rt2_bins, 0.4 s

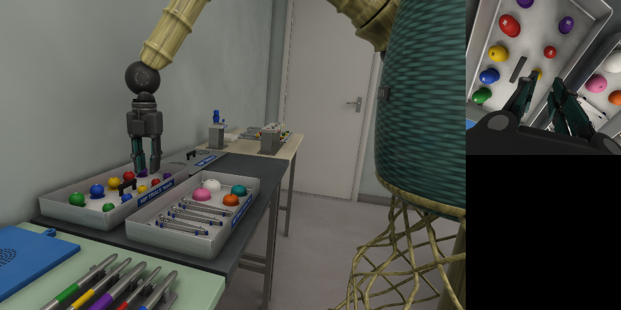R 757 -44 98, -1 0 -100, -100 -10 1, 29. Base. Camera 403 613 320, 17 -95 -25, -98 -18 4

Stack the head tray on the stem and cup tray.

0 166 131 120 128 128 83 189 128 128 128
